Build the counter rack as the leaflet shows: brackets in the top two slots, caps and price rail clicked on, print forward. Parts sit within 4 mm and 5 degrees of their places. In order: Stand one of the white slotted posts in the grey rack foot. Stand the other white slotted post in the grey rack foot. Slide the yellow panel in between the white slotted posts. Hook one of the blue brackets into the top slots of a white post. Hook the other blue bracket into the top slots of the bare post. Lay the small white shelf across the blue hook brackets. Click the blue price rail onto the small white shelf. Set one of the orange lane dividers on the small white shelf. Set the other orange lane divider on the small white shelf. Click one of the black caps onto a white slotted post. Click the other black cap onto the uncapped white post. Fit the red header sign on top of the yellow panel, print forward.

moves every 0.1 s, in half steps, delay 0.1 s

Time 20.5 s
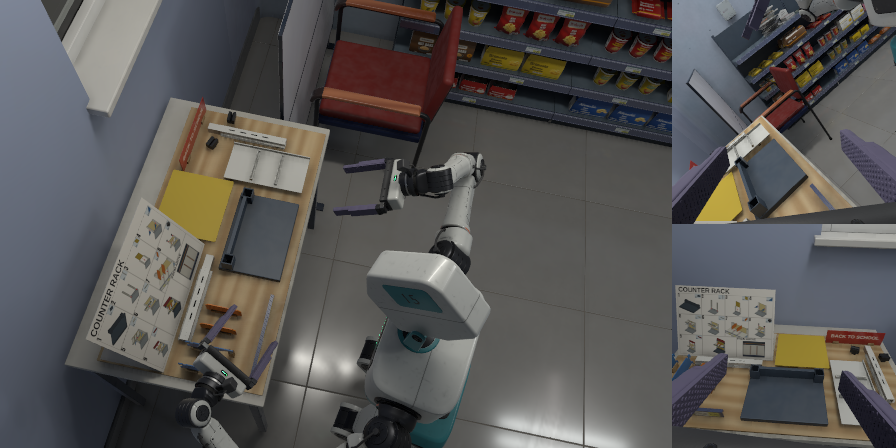C564 R526839437413548513520511597128e620859469 L473864352543533584574541446128e488886253

hold
R500494500 L500494500
R500480500e502478500 L500480500e500482500
R500464500e500466500 L500464500e500464500
R500458500e498458500 L500458500e500456500
R500462498e496464502 L500462500e502460500
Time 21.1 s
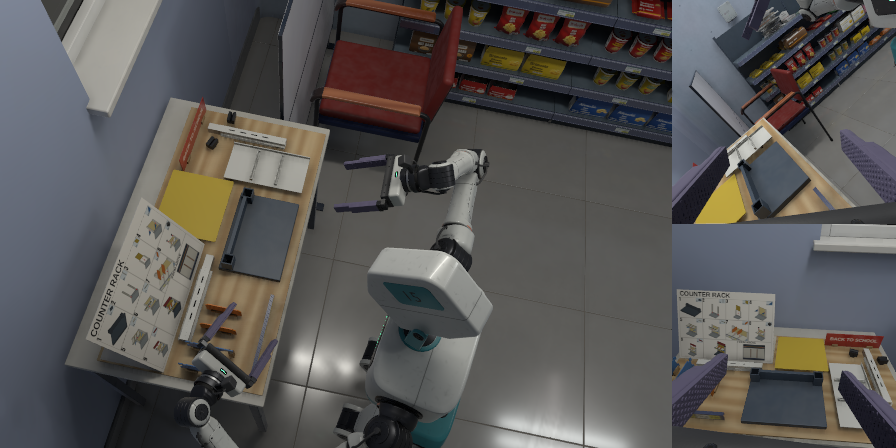C564 R526835437413548513520511597128e620854469 L473859352543533584574541446128e488882254

R500472500e494476502 L500474500e502470498
L500490500
hold
hold
hold
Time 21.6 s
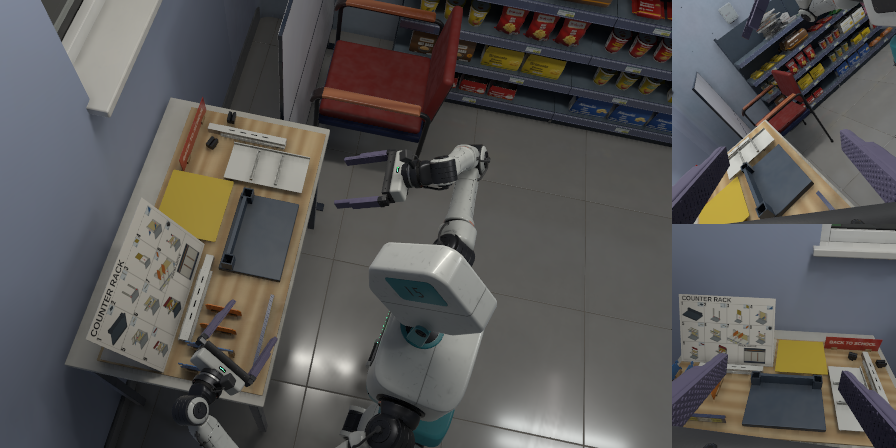C564 R526829437413548513520511597128e620848470 L473854352543533584574541446128e488876253

hold
B500500499
B500500494
B501500486
B502500477
L500500502 B502500468
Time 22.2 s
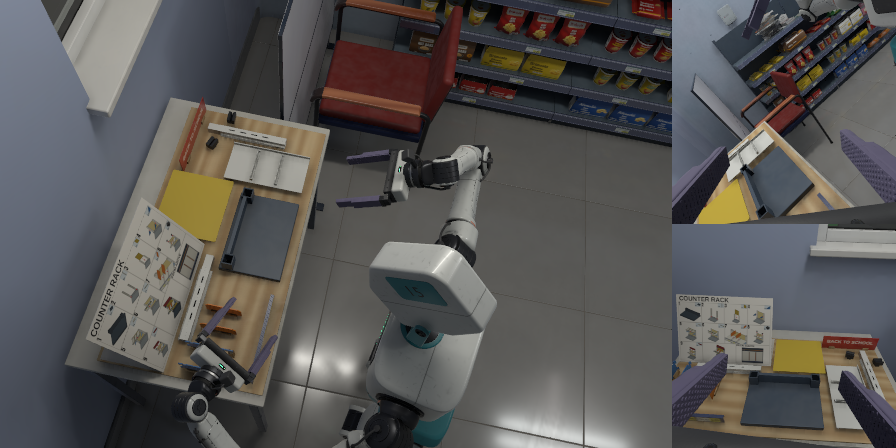C564 R528829438414548514522511597128e622848469 L474853354545533583573541445128e487876255

B502500460
R502500500 B503500452
B504500445
L500500502 B504500439
R502500500 B504500434
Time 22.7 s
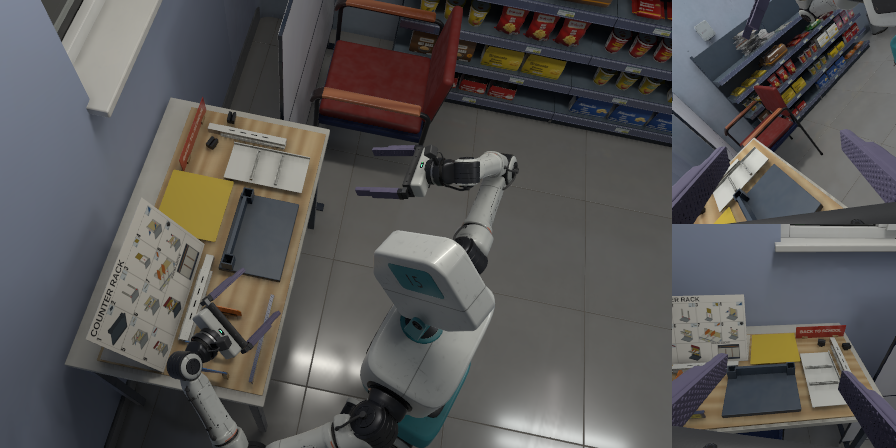C564 R544829447417548528537511592128e642849462 L477853373558533575563541434128e474876274

B504499429
R502500500 B505499425
L502500502 B505500421
B505500419
B505500419
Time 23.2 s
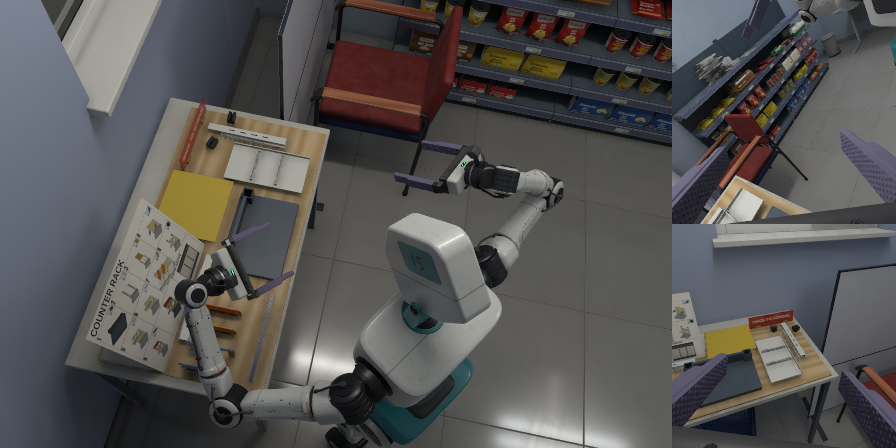C564 R574829456428548550561511578128e672849444 L490853403576533556542541419128e459876308

B505499419
L500500500500500500500 B505499420
B505500422
B505500425
B504500429
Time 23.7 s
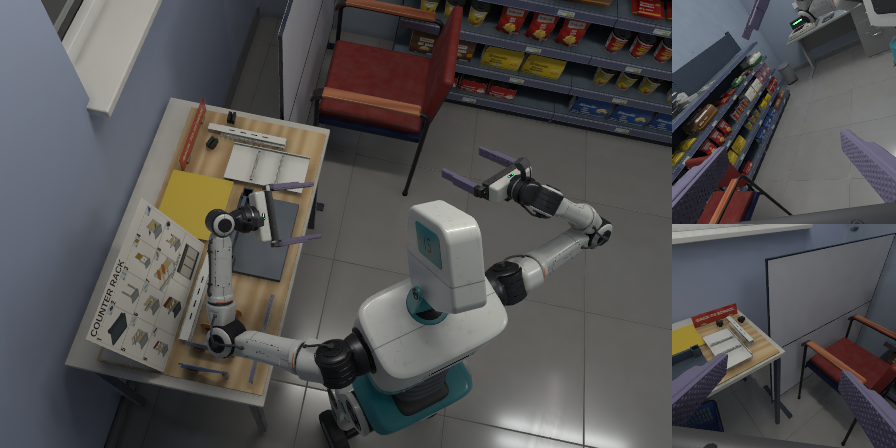C564 R610829456446548569582511556128e699849414 L513853431589533530515541410128e455876350

B504500433
B504500439
L498500500 B504499445
B503499453
R500500502 B502500460
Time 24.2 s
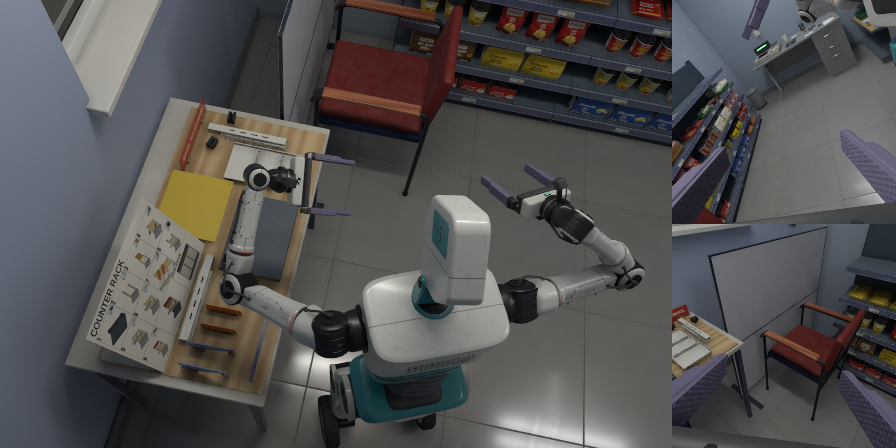C564 R634829448463548580593511536128e714849386 L535853446594533509495541409128e461875383

B502500468
R498500500 L496500500 B501500477
L498500500 B501500486
R498500500 L498500498
B505500500
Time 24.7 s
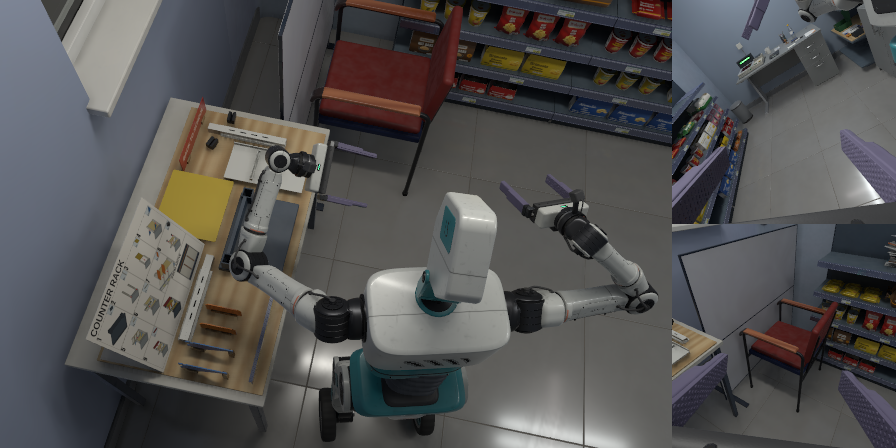C564 R648829442474548584597511524128e718849372 L549853453594533497483541410128e466875397

B514500503
B526500504
L500502506 B536500506
B544501508
B552501509
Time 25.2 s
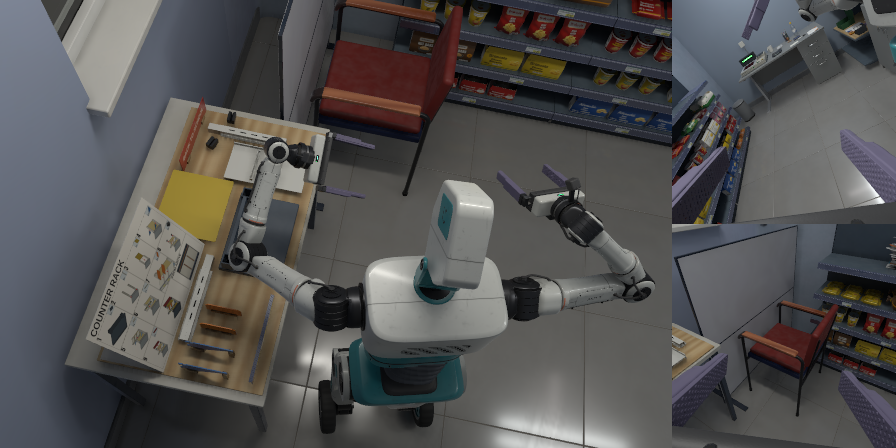C564 R646829452473548583596511525128e717848383 L547853462594533498484541410128e465876405

B558500510
B562500511
B565501512
B567501512
B566501512
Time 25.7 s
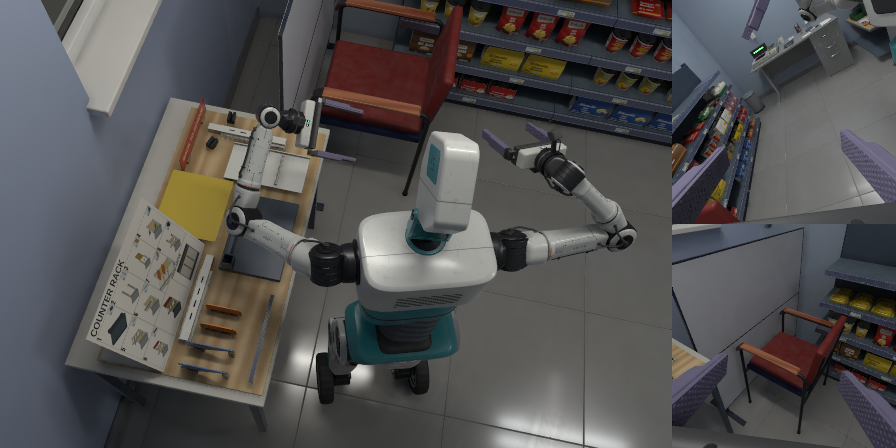C564 R639829487470548582595511529128e712848420 L539853492594533502488541410128e460875432

B564501511
B561501511
B555500510
B548500509
B541500507
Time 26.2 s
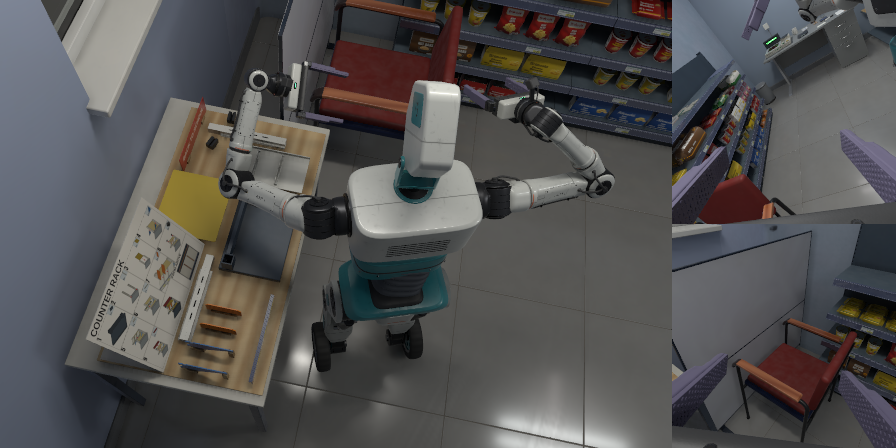C564 R629829524466548581594511533128e706848460 L530853525594533506492541409128e453875461

B532500505
B522500504
B511500502
B503500503
B499500508
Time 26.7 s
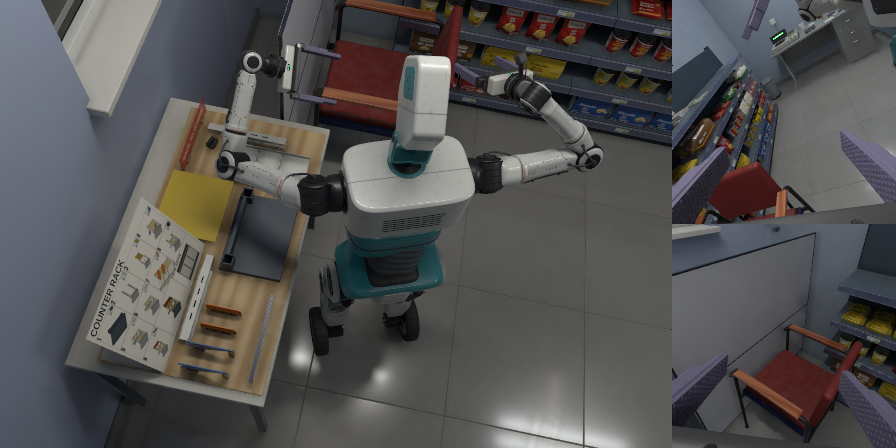C564 R625829540465549580593511535128e703848478 L525854540594533508493541409128e450875475

B498500516
B498500524
R498500502 B497500533
L498500500 B497500541
B496500548
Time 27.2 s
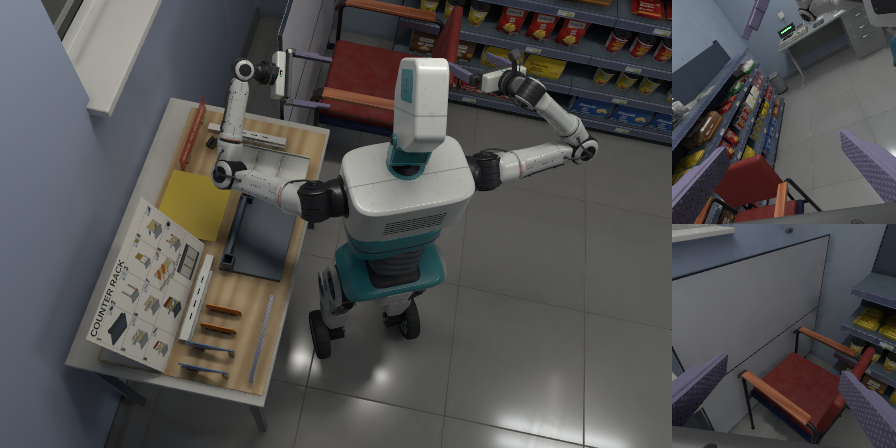C564 R617829543459548577590511541128e700848486 L518853535593533515500541409128e448875464

L498500500 B496500554
R498500500 B495500560
B494499566
B494499571
L500500498500498500500 B494500575
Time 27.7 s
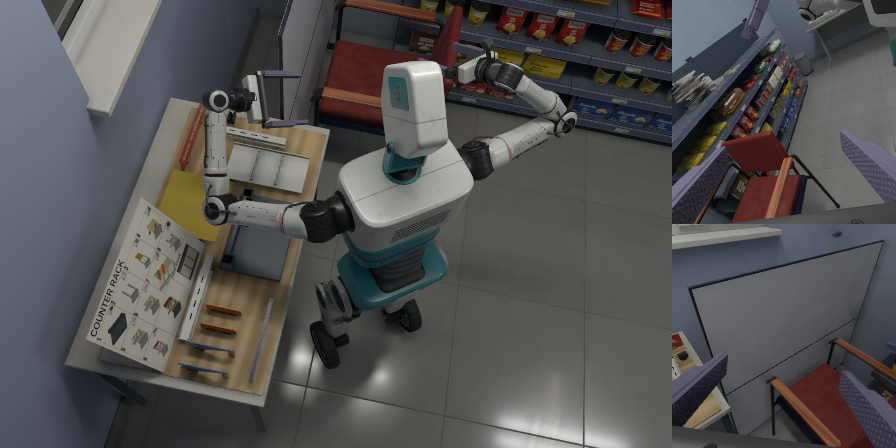C564 R593829547444548567580511560128e686847509 L498853518588533534519541411128e444875435

B493500578
B493499580
B493499581
B493500581
B493500581
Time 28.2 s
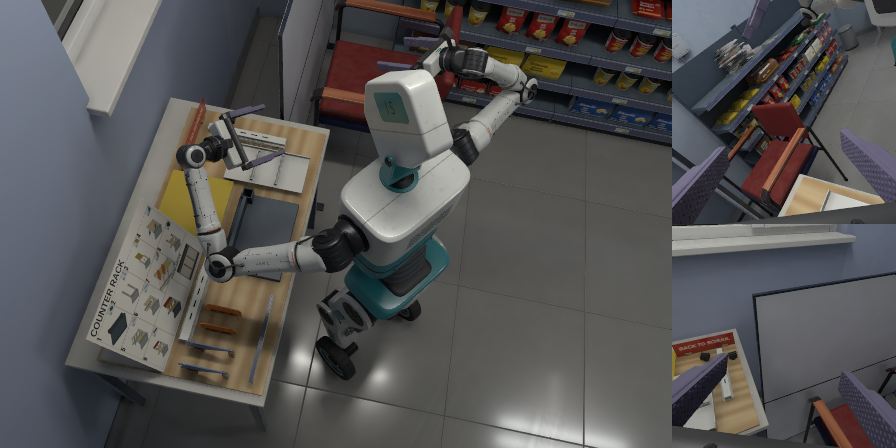C564 R560829545426548547559511580128e660847536 L477853489573533559546541421128e451876393

B493499580
B493499578
B493500574
B494500570
B494500565
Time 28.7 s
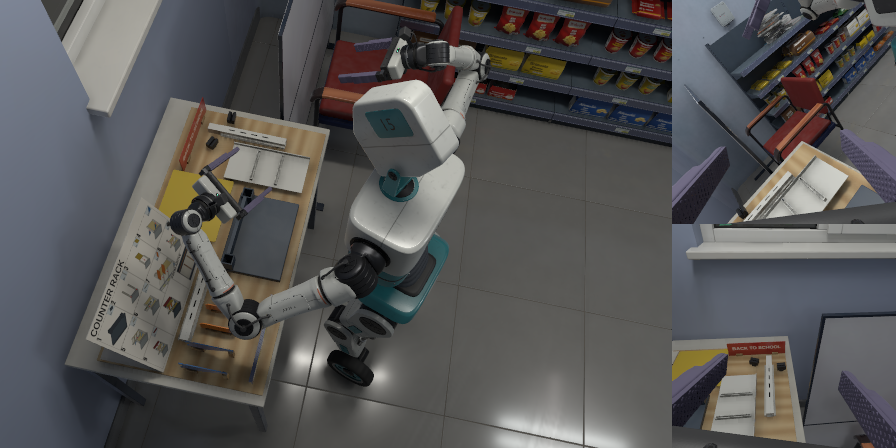C564 R531829535416548526535511593128e627847554 L467853458554533577565541436128e469876355

B495499560
B496499554
L500500502 B496500547
B496500540
R502500500 L500500500500502500500 B497500532
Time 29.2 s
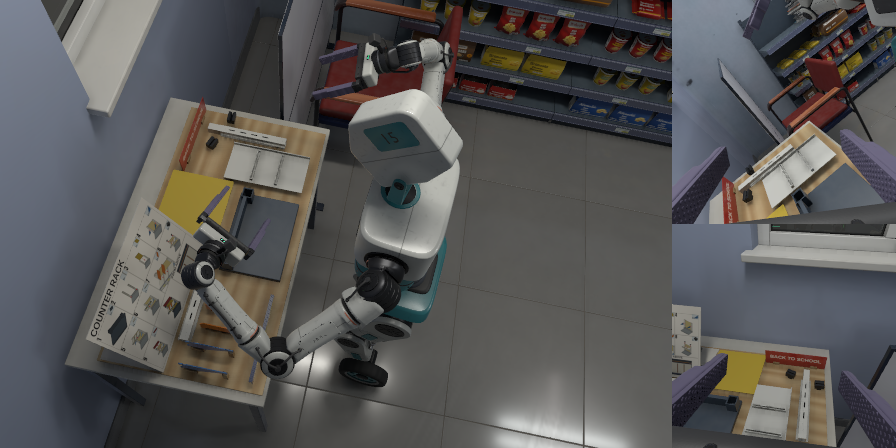C564 R508829519413548504511511599128e600847561 L465853429534533588579541454128e489876332

B498500524
L500500504 B499500515
R500500500 B500500507
hold
L500500502
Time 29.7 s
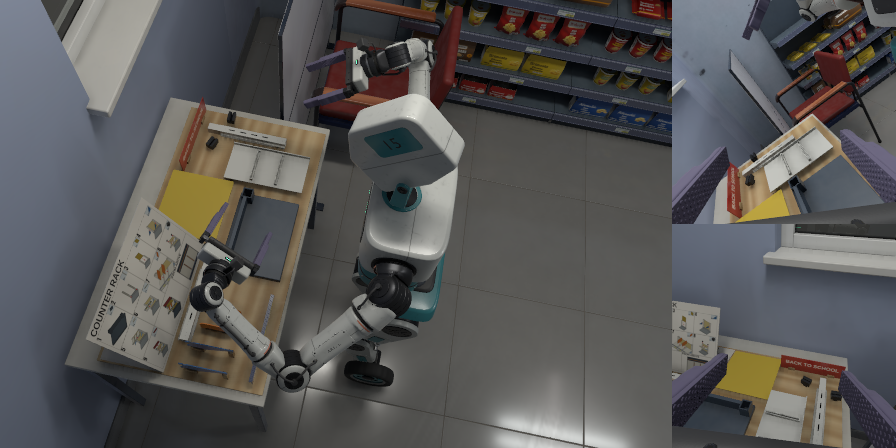C564 R502829513412548497503510599128e589848562 L465853420527533590582541460128e498876326

hold
hold
hold
L498500502
L492504504498496500500
L481508509498492500500
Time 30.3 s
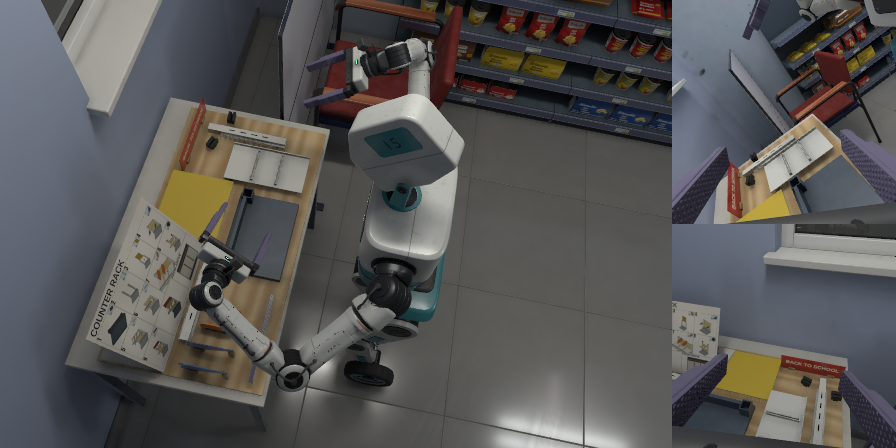C564 R502829513412548497503511599128e589848562 L465853420527533590582541460128e497876326

L469510514496486500500
L457516517494480500500e498490496
L445520519494476502500e498488494
L433522518494472504500e496488496
L421524517494468506500e496486496
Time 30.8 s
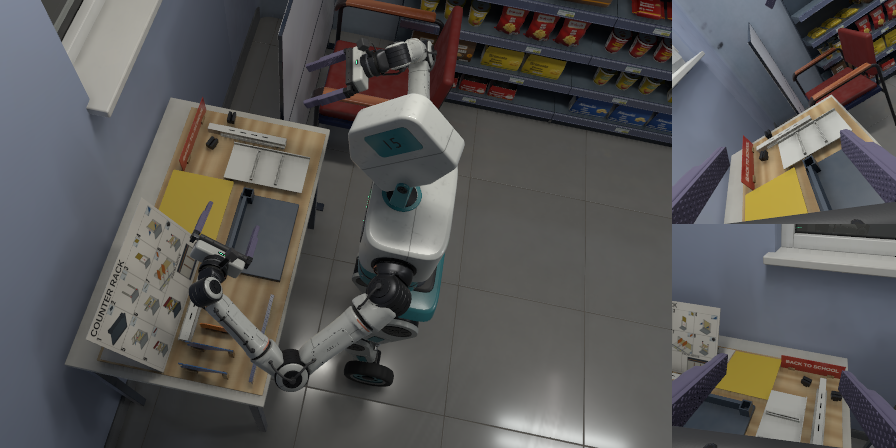C564 R502829513412548497503511599128e589848562 L454858425512538592588539473128e497874326

L411526515494464508500e496484496
L401526510493460512500e496484496
L394524504493458516500e496482494
L388518495495458522500e496482494
L385510487496458526500e496480494
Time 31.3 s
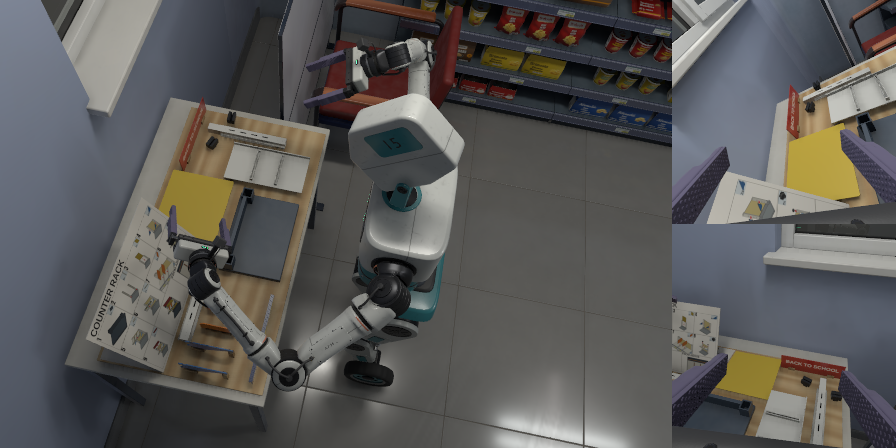C564 R502829513412548497503511599128e589848562 L431864428480543588589546498128e495870325

L387502481496460532500e498480492
L393490476498462538500e499476490
L403476474500468542500e499474490
L419462477499476548500e498474492
L437454482499482552500e501476490
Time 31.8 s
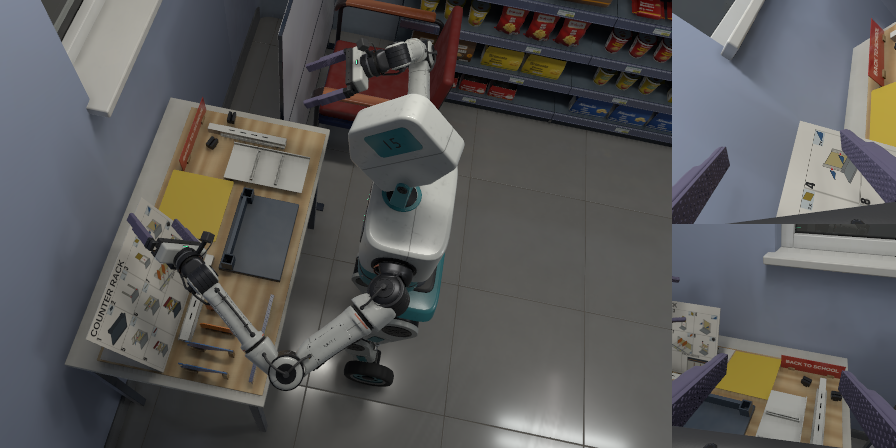C564 R502829513412548497503511599128e589848562 L399862422437529572562574525128e494864324

L461450490499492554500e501476490
L486450501499504556500e501474490
L511456515495514556500e503472488
L539474526491526552500e503474490
L564496536485536547500e505478490
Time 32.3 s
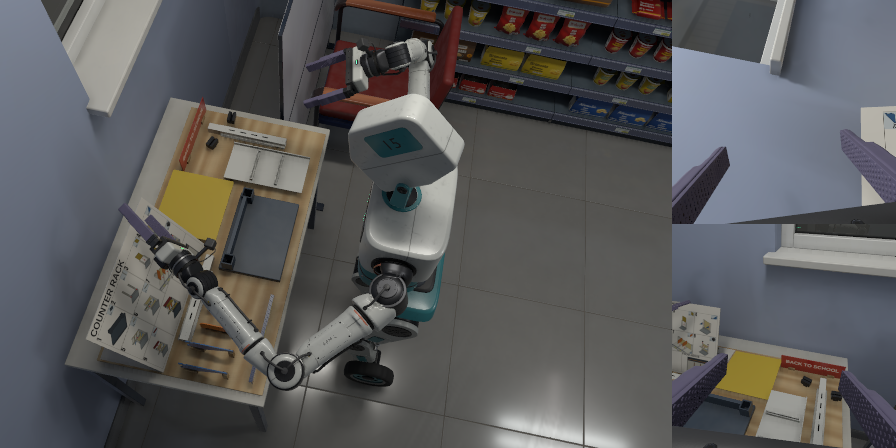C564 R502829513412548497503511599128e589848562 L394850423432496574518596523128e494856321

L584520535482542541500e505478490
L604552532476552533500e505476490
L619582521469558524500e507474488
L628604504463560518500
L623612487457560521500
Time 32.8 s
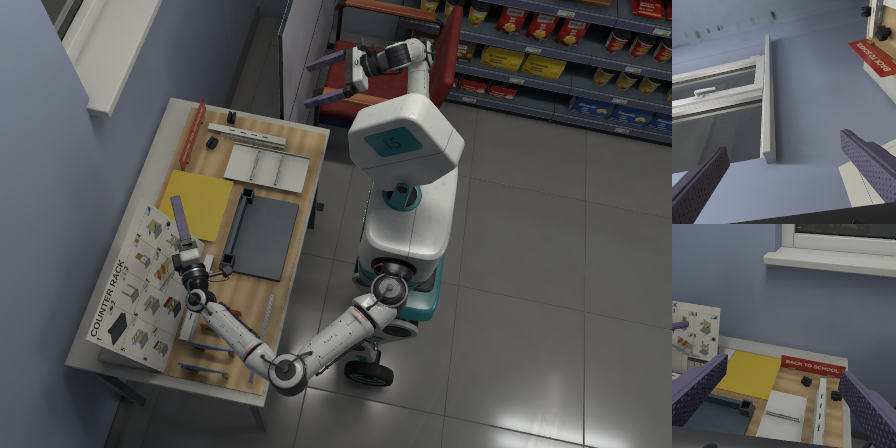C564 R502829513412548497503511599128e588849562 L421862430474499596492600499128e496850318

L602604476454558533500e496484506
L570584472457552548500e489494513
L537564476464548560500e483498523
L509546481470546568500e478500531
L491540481474544569500e476502533
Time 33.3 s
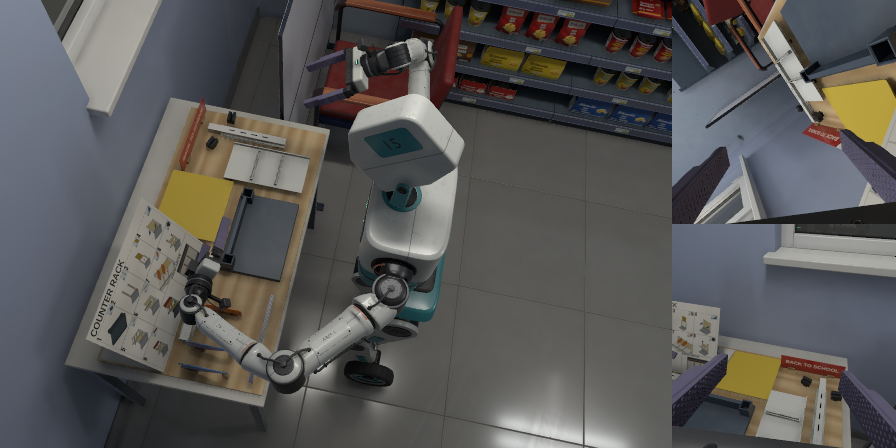C564 R502829513412548497503511599128e589848562 L441886424513535593445581477128e494847320

L479536479476542565500e480506533
L473532476476538559500e480508531
L470530472477534551500e486508527
Re498502500 L470532468479532545500e484506525
L468528468480528539500e487502523
